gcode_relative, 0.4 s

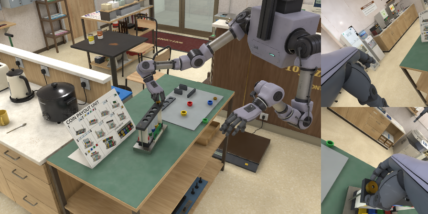R 560 -315 205, 1 1 -100, -38 93 0, 36, tips 15 22 124, 23 72 125, 5 72 125, -11 40 66, -27 37 59. L 471 294 367, 34 -3 -94, -94 -3 -34, 96, tips 15 12 123, 26 -105 124, 5 -106 125, -16 -106 122, -40 -102 103. Base. Camera 1145 1072 1116, -34 -78 -53, -91 41 -3

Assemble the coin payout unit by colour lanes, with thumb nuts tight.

T1 G91 G1 X-0.6 Y-0.3 Z0.0 A0.0 B0.1 C-0.4 S33.9
T1 M100 (thumb) -0.1 0.9 0.0
T1 M100 (index) 0.1 -1.1 0.0
T1 M100 (middle) 0.0 -1.7 0.0
